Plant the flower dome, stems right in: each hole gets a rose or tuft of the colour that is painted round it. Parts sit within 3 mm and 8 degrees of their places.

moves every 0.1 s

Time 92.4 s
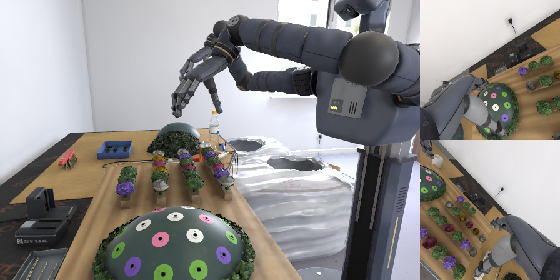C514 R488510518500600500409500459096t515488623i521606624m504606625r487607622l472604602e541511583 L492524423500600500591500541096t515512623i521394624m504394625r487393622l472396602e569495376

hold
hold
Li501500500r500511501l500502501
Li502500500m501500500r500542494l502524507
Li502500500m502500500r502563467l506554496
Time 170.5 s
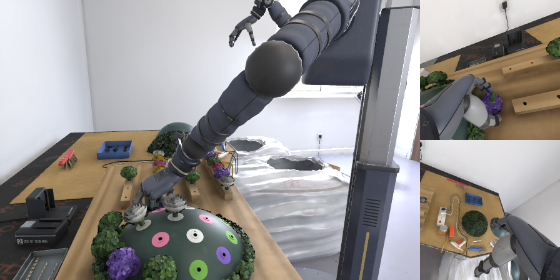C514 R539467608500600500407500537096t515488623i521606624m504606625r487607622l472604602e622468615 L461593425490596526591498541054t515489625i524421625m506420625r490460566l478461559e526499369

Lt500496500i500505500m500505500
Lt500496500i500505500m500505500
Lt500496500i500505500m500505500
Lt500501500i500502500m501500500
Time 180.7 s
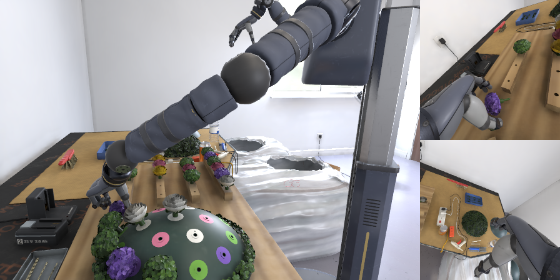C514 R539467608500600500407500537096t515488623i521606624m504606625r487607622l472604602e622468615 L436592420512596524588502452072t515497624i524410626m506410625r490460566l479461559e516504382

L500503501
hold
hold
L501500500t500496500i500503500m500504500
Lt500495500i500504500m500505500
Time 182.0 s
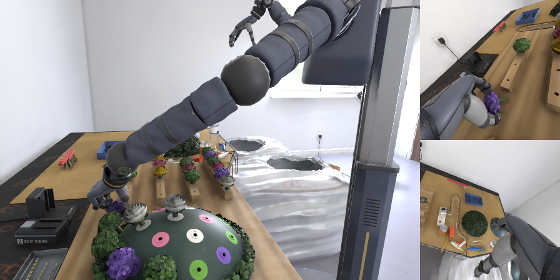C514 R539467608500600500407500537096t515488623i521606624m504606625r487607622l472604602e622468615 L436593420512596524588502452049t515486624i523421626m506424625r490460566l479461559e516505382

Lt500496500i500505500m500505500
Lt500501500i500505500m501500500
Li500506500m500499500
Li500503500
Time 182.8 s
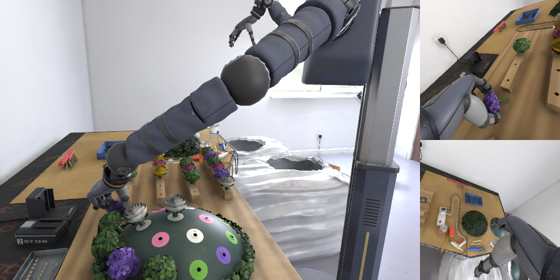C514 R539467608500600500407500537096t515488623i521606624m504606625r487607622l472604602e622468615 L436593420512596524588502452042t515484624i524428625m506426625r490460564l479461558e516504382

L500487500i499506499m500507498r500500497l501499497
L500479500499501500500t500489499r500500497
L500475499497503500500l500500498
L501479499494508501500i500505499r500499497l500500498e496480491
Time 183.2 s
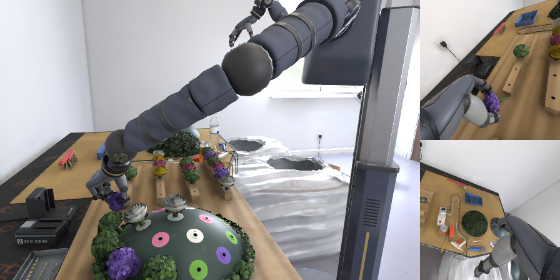C514 R539467608500600500407500537096t515488623i521606624m504606625r487607622l472604602e622468615 L436585420512597522587501450039t515483624i523429625m506428625r490460561l479460555e516498378

L502485499491512502500e495482495
L502488498489514503500r500499497l500499498
L502489497489514503500
L503490497489514503500
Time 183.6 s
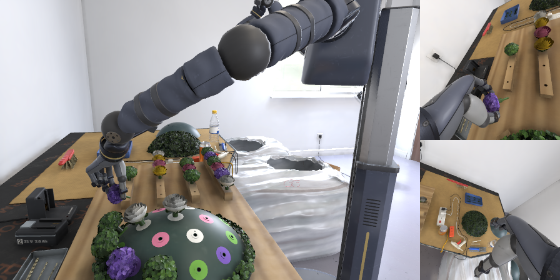C514 R539467608500600500407500537096t515488623i521606624m504606625r487607622l472604602e622468615 L437579418510599505576495435038t515482624i524430625m506428625r490459557l478460552e514492376

L504490497489514503500t500488498i500506499m500507499r500499499l500499499
L504491496489514503500
L503491496489514503500
L503492497489514503500
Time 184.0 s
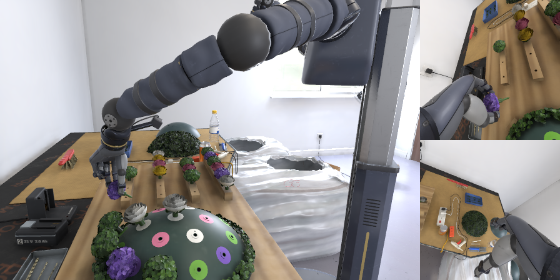C514 R539467608500600500407500537096t515488623i521606624m504606625r487607622l472604602e622468615 L438575416504599486560486422036t515482624i524431625m507429625r490458557l478459551e513488375

L504492496489514503500
L504492495489514503500
L504492495489514503500
L505492495489514503500
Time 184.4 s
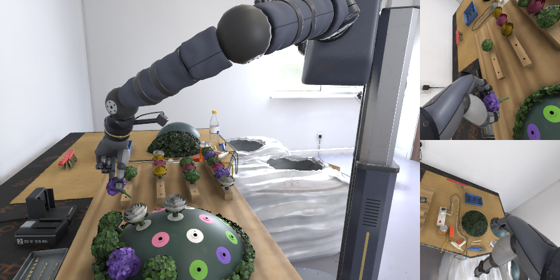C514 R539467608500600500407500537096t515488623i521606624m504606625r487607622l472604602e622468615 L440571413495595470544475414035t515481624i524432625m507429625r490458557l478459551e513485373

L505493495488514503500
L505494494488514502500
L505494494489514502500
L506494492489514503500
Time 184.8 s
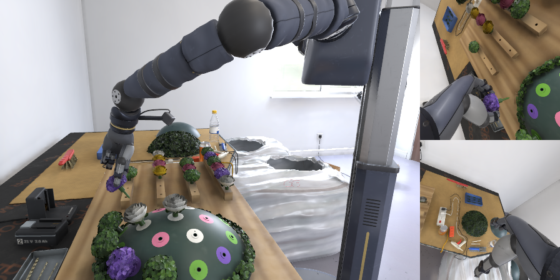C514 R539467608500600500407500537096t515488623i521606624m504606625r487607622l472604602e622468615 L441568410483588456526461412035t515481624i524432625m507430625r490458557l478459551e514482372

L506494492490513503500
L506495491493510502500
L505497492495506501500
L503498495
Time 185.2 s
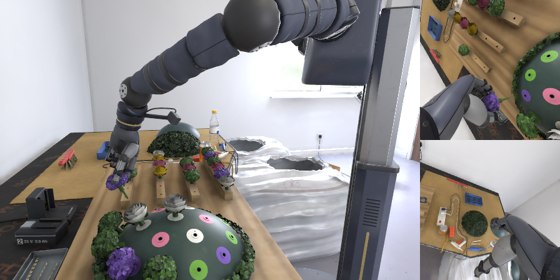C514 R539467608500600500407500537096t515488623i521606624m504606625r487607622l472604602e622468615 L443566406472582449514451414035t515481624i524432625m507430625r490458557l478459551e516480370

hold
hold
Lt502489498m499506498r500499499
L501501500
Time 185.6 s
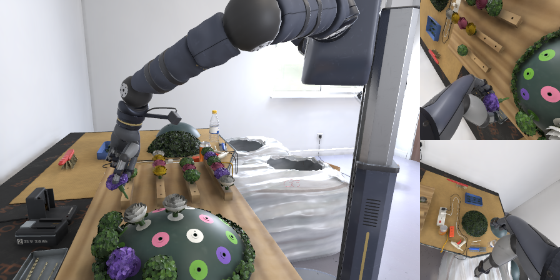C514 R539467608500600500407500537096t515488623i521606624m504606625r487607622l472604602e622468615 L443565406472581449514451414035t515481624i524432625m507430625r490458556l478459551e516480369

L504505498500500501500
L508510495500501502500e505497495
L510514493500502502500
L510514494500502503500t499490498
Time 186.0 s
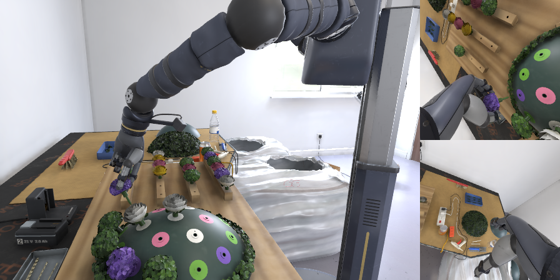C514 R539467608500600500407500537096t515488623i521606624m504606625r487607622l472604602e622468615 L446569404470581449513451414035t517481624i524432625m506430625r490457556l478459551e518480368

L509512494
L506508496500500501500
L503504499
L501501500
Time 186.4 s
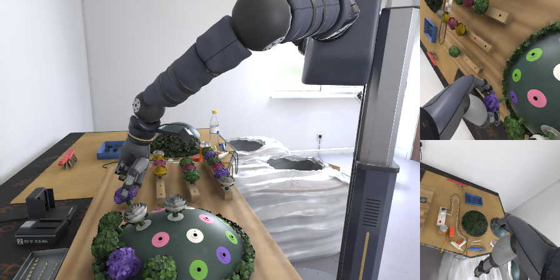C514 R539467608500600500407500537096t515488623i521606624m504606625r487607622l472604602e622468615 L449573402468580449514451414035t516481624i524432625m506430625r490457556l478459551e519480367

hold
hold
L502502498
L503504497
L504504497
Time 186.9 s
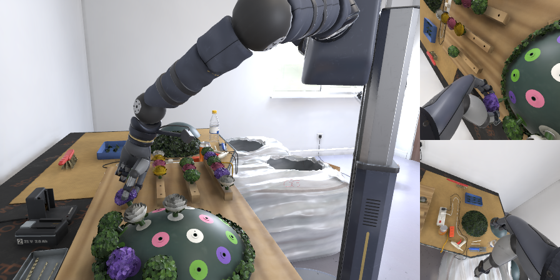C514 R539467608500600500407500537096t515488623i521606624m504606625r487607622l472604602e622468615 L450574402468580449514451414035t516481624i524432625m506430625r490457556l478459551e520480366

L503504497
L503504498
L503504498
hold
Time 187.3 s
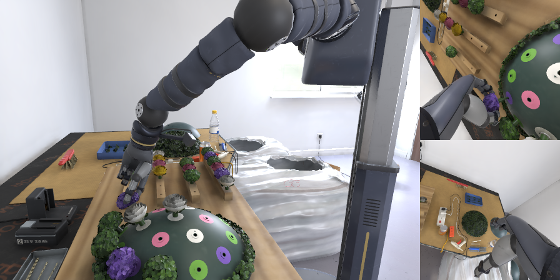C514 R539467608500600500407500537096t515488623i521606624m504606625r487607622l472604602e622468615 L451576401468580449514451414035t516481624i524432625m506430625r490457556l478459551e520481366

hold
hold
L502503499
L504506497
L505507496
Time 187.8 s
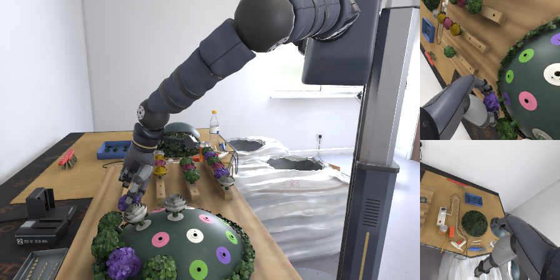C514 R539467608500600500407500537096t515488623i521606624m504606625r487607622l472604602e622468615 L452577400468580449514451414035t516481624i524432625m506430625r490457556l478459551e520481366

L505507496
L504505497
L503503499
hold
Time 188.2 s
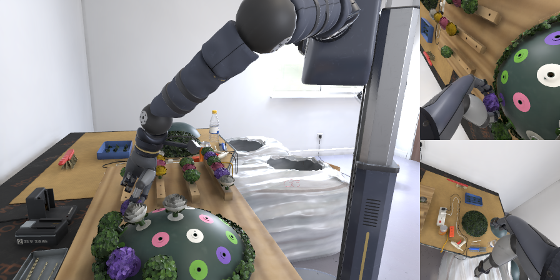C514 R539467608500600500407500537096t515488623i521606624m504606625r487607622l472604602e622468615 L453580399468580449514451414035t515481624i524432625m506430625r490457556l478459551e521481365

L501501500t500490499i499503500
hold
hold
L500500500t501492499m500504499
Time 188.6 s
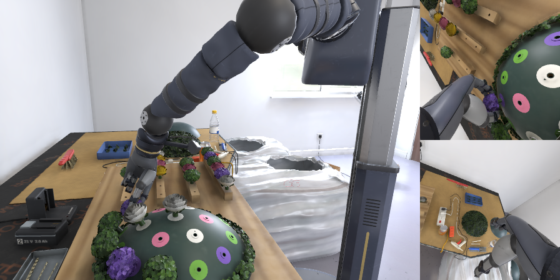C514 R539467608500600500407500537096t515488623i521606624m504606625r487607622l472604602e622468615 L454580399468580449514451414035t514481624i523432625m506430625r490457556l478459551e521481365

L499499500t500497500i500501500m500502500
Lt500501500i500499500m500499500
L498498501t500502500i500498500m500498500
L496494503t500503500i500496500m500497500
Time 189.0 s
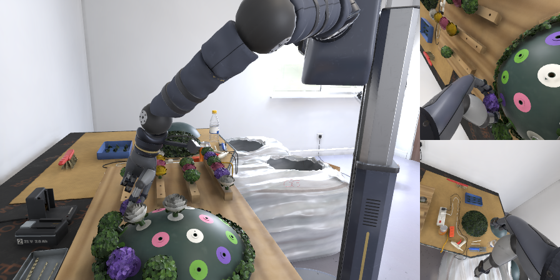C514 R539467608500600500407500537096t515488623i521606624m504606625r487607622l472604602e622468615 L453579399468580449514451414039t514483624i524430625m506428625r490457556l478459551e521481365

L493489506t500504500i500496500m500496500
L493486511500500501500t500511500i500486500m500488500r500502504l500501501
L495486518501499501500t501511500i500484500m500486500r500501504l501502505
L502490528502495502500t501507500r500502507l500501504
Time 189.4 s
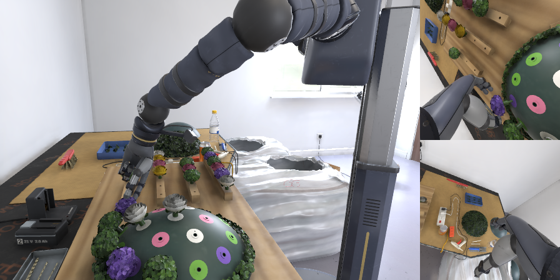C514 R539467608500600500407500537096t515488623i521606624m504606625r487607622l472604602e622468615 L451573405468580450516452414064t515494625i524415626m506415625r490458560l478460554e520481366

L510494538504490503500l500501503
L514496541506487504500r500500503l500500502
L514497540507485504500r500500502
L515499540508484504500r500500502l501500502e493509509
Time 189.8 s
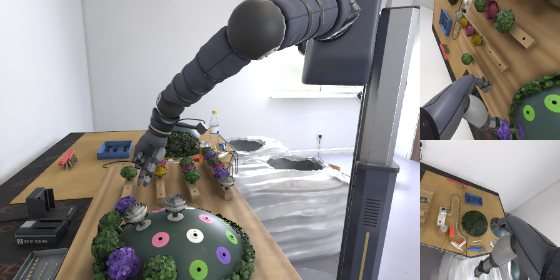C514 R539467608500600500407500537096t515488623i521606624m504606625r487607622l472604602e622468615 L457572423473583451536461415068t515495624i524412625m506412625r490459564l478460557e518484369

L515500539508483505500
L515500539507483505500r500500501l500500502
L515500539507484504500r500500501l500500502
L515500539508484505500
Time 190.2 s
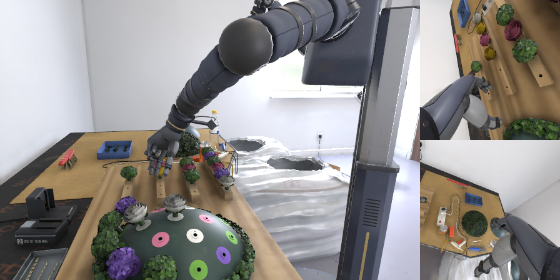C514 R539467608500600500407500537096t515488623i521606624m504606625r487607622l472604602e622468615 L463572441479586454559474423068t515495624i524412625m506412625r490460566l478461559e515490374

L516500538508484505500
L516500538507484504500
L516501539507484504500e492523527
L515502539507484505500e492523530
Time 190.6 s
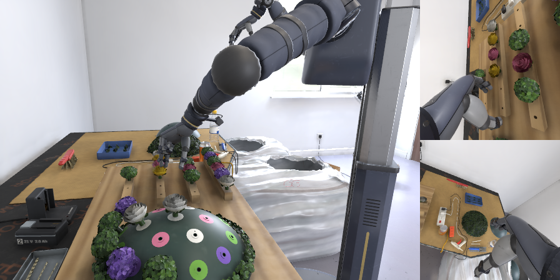C514 R539467608500600500407500537096t515488623i521606624m504606625r487607622l472604602e622468615 L471572458483590460577487438068t515495624i524412625m506412625r490459566l478461560e512500384

L516503538507484505500
L517504539507484505500
L517504539507485504500
L515505535505489503500
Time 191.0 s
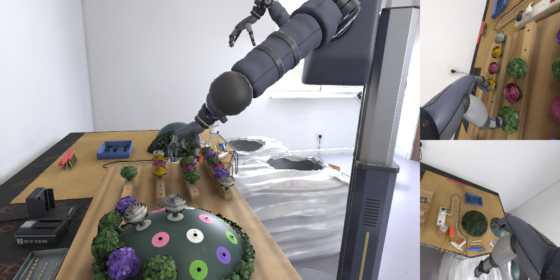C514 R539467608500600500407500537096t515488623i521606624m504606625r487607622l472604602e622468615 L478574475486593466590498457068t515495624i524412625m506412625r490459566l478461560e511512399

L512507529503493502500
L508507520e500509521
L505507511
hold
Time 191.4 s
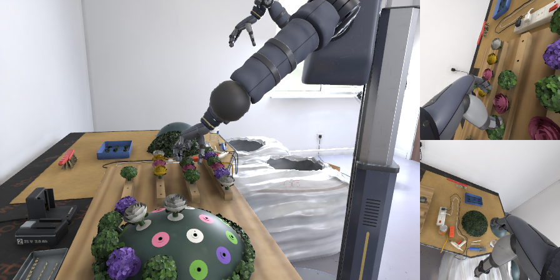C514 R539467608500600500407500537096t515488623i521606624m504606625r487607622l472604602e623468615 L481577483486593467592500460068t515495624i524412625m506412625r490459566l478461560e511517409

L501501500500500500500
hold
hold
L500507500t500496500i500504500m500504500
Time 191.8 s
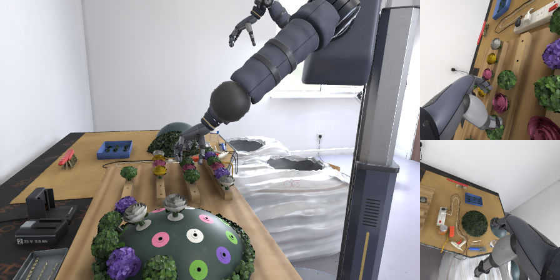C514 R539467608500600500407500537096t515488623i521606624m504606625r487607622l472604602e623468615 L481577483486593467592500460067t515495624i524412625m506412625r490459566l478461560e511517409

L500513500t500495500i500505500m500505500
L500515499i500505500m500505500
L500513500t500496500i500505500m500505500
L500510500t500496500i500505500m500505500
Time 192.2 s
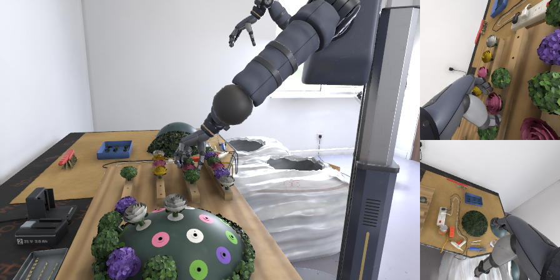C514 R539467608500600500407500537096t515488623i521606624m504606625r487607622l472604602e623468615 L481584483486593467592500460055t515489624i524419625m506419625r490459566l478461560e513519410

L500506500t500496500i500505500m500505500
L500503500t500496500i500505500m500505500
Lt500496500i500505500m501505500
Lt500496500i500505500m501505500
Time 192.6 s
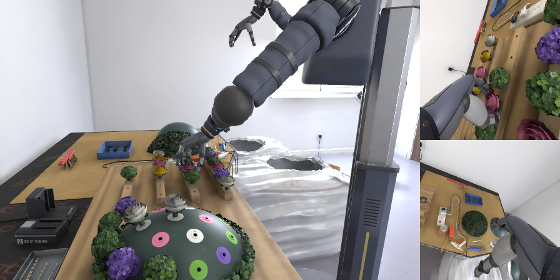C514 R539467608500600500407500537096t515488623i521606624m504606625r487607622l472604602e623468615 L481585483486593467592500460046t515486625i524425625m506424626r490459566l478461560e513520410

L500500499t500501500i500502500m500500499
Lt500495499m500502499
Lt500490499i500503499m500503499r500500497l501500498
Lt501487498i499504499m500505499
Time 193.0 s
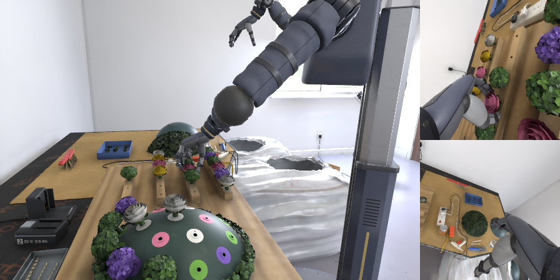C514 R539467608500600500407500537096t515488623i521606624m504606625r487607622l472604602e623468615 L481585483486593467592500460044t515484624i524425625m507425625r490459565l479461559e513520410

L500499500t501489499i499505499m500506499r500500497l501500497
L500493500t501489499i499507499m499507499r500500497
L500485500l500500498
L500476498r500500497l500500498
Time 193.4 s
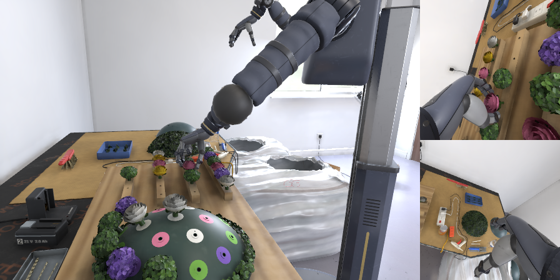C514 R539467608500600500407500537096t515488623i521606624m504606625r487607622l472604602e623468615 L481580483486593467592500460041t516483624i523427625m506427625r490460561l479461556e513519409

L500469494t500489498r500500497l500500498e491487490
L498464483501499499500
L497462469502498499500r500499497l500499498
L497466459503498499500
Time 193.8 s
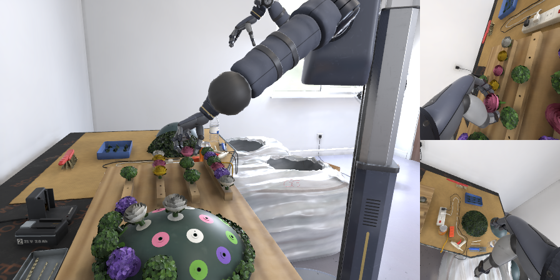C514 R539467608500600500407500537096t515488623i521606624m504606625r487607622l472604602e622468615 L480565473487594469592500462040t515482624i523427625m506427625r491459558l479460553e510512400

L497471453504497498500
L496476450504497497500r499499499l500499498e512467450
L496479449504497498500e516462450
L495482449504496498500t501489499i500507499m500506499r499499499
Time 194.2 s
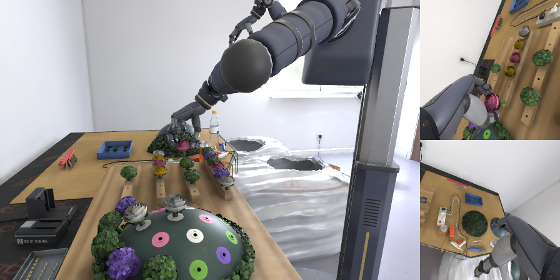C514 R539467608500600500407500537096t515488623i521606624m504606625r487607622l472604602e622468615 L479554451491596475594500466039t515481624i523428625m506427625r490458557l478459551e516498378

L496485448504496497500
L496486446504497498500
L496488446504497498500
L496490446504496498500
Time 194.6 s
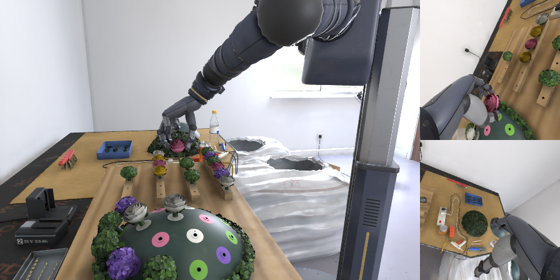C514 R539467608500600500407500537096t515488623i521606624m504606625r487607622l472604602e622468615 L477549428496598480596499471038t515481624i524429625m506428625r490458556l478459551e529479359

L496491445504496498500
L496492445504497498500
L496494445504497498500
L496496445504497498500
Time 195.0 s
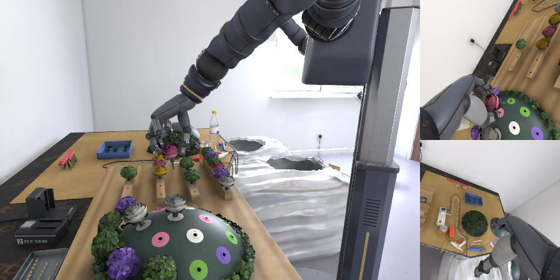C514 R539467608500600500407500537096t515488623i521606624m504606625r487607622l472604602e622468615 L476546404499599486597497476037t515481624i524429625m506429625r490458556l478459551e543458351

L496498445504496497500
L496500445505496497500e519476498
L497502446505497498500
L497505449504497499500
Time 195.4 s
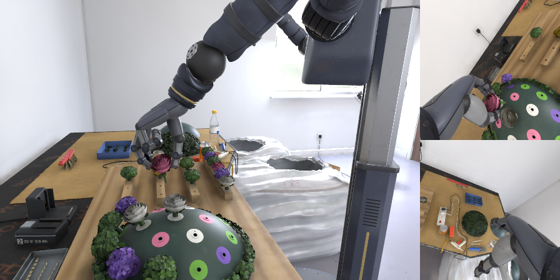C514 R539467608500600500407500537096t515488623i521606624m504606625r487607622l472604602e623468615 L474546380504600493598495481037t515481624i524429625m506429625r490458556l478459551e551447351

L498508452503497498500
L498509461502498499500
L498509471501499500500e487493506
L499510477501499499500e498506499
